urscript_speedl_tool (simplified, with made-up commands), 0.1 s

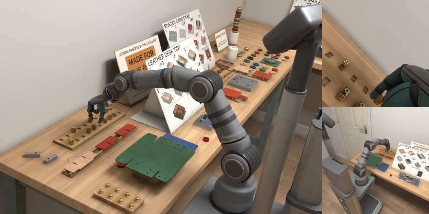R -145 830 1456, 0 100 0, -85 0 52, 14, tips 13 20 105, 13 57 106, 6 37 62. Base. Camera 887, 6 46 89, 99 -12 0

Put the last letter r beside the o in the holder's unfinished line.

speedl(in_tool([0.000, 0.001, 0.009, 0.00, 0.00, 0.00]), a=5)
rq_move(210)
set_thumb([0.000, 0.000, 0.000])
set_index([0.000, 0.000, 0.000])
set_middle([0.000, 0.000, 0.000])
set_base([0.000, 0.000, 0.00])
